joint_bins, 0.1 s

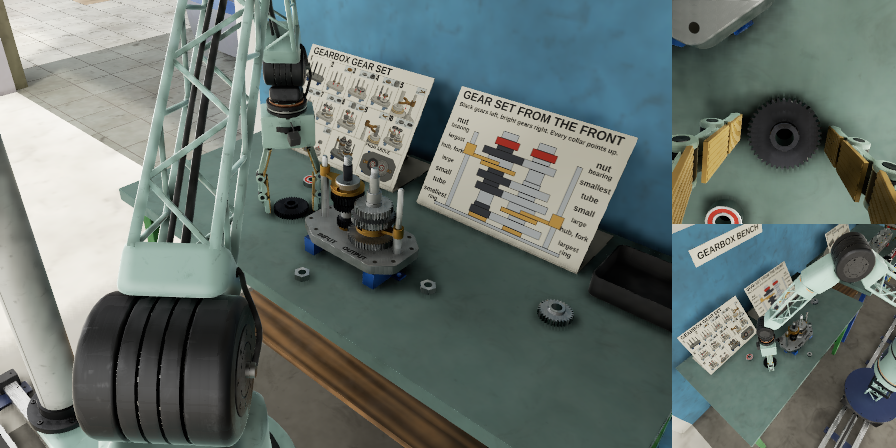R joints -40 53 91 0 36 -10, 683 554 26, 0 0 -100, -77 64 0, 101. Torso joints 155. Camera -160 -394 798, 61 57 -55, 69 -73 0

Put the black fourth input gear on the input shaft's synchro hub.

128 128 128 128 128 127 147 128
